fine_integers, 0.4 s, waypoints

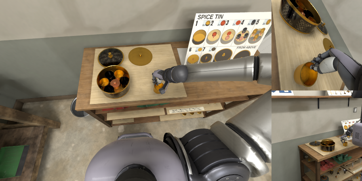R 412 -148 53, -4 -3 -100, 86 51 -5, 0, tips 13 32 105, 20 44 106, 5 43 106, -8 34 55. Base. Head -5 64. Camera 112 -7 593, 44 -4 -90, -9 -100 0
41221,-14763,5335,-15479,-27057,721,0,1297,3194,10504,2039,4362,10586,550,4341,10602,-806,3420,5498,0,0,0,-873,11154

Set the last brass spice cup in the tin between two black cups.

41163,-14371,7605,-15476,-27053,734,0,1487,4795,9822,1839,3562,10186,450,3641,10102,-805,3425,5153,1,3,-2,-871,11144
